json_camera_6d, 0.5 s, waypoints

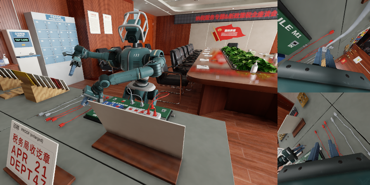R -504 -139 986, -18 95 -27, -61 10 78, 30. L -339 66 824, -69 63 36, -67 -37 -64, 13. Base. Camera 512, -1 -92 -38
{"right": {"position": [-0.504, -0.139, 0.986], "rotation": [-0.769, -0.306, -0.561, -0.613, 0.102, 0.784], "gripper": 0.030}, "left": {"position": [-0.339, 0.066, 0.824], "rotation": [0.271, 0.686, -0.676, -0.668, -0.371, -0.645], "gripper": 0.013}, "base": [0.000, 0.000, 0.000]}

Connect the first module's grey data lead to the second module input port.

{"right": {"position": [-0.503, -0.139, 0.986], "rotation": [-0.769, -0.307, -0.561, -0.613, 0.101, 0.784], "gripper": 0.030}, "left": {"position": [-0.259, 0.044, 0.799], "rotation": [-0.289, 0.315, -0.904, -0.676, -0.735, -0.039], "gripper": 0.000}, "base": [0.000, 0.000, 0.000]}
